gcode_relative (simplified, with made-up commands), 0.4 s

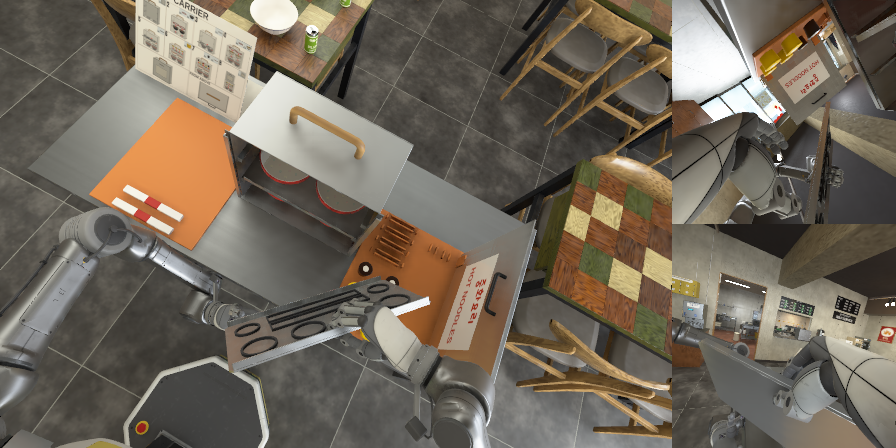R 507 -173 439, -19 59 -79, 47 76 45, 0, tips 17 41 133, 23 57 134, 7 54 132, -11 55 130. L 462 -21 200, 8 -36 93, -19 91 37, 69, tips 12 -8 134, 25 -93 135, 7 -94 135, -12 -94 131. Base. Camera 430 -89 1077, 37 2 -93, 48 -86 17

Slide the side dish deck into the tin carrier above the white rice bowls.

T1 G91 G1 X-6.8 Y12.3 Z-7.2 A2.3 B-1.9 C22.5 S0.0
T1 M100 (middle) 0.2 -0.9 0.0
T1 M100 (ring) 0.0 1.1 0.9
T2 G91 G1 X0.3 Y0.0 Z-0.1 A0.0 B0.0 C0.0 S69.5
